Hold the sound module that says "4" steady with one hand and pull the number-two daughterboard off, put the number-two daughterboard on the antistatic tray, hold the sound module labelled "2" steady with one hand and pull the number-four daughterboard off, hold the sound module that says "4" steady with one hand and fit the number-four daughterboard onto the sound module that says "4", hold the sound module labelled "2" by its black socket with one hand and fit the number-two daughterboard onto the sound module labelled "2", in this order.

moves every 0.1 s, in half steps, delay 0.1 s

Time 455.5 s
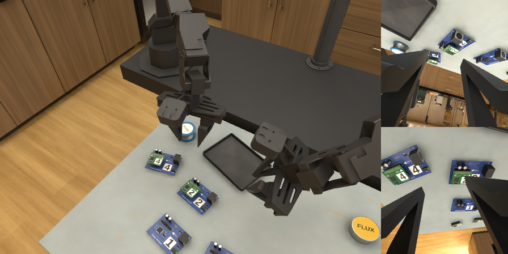C548 R489635355492597476590497457046 L521634328445575536454509411037

hold
hold
hold
hold
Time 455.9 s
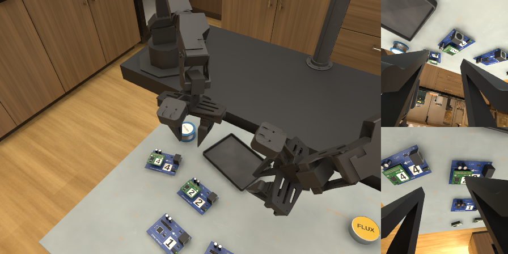C548 R489635355492597476590497457046 L521634328445575536454509411037

hold
hold
hold
hold
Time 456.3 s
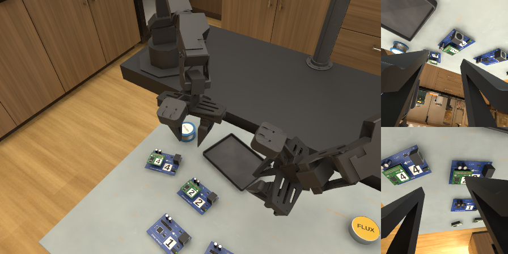C548 R489635355492597476590497457046 L521634328445575536454509411037

done
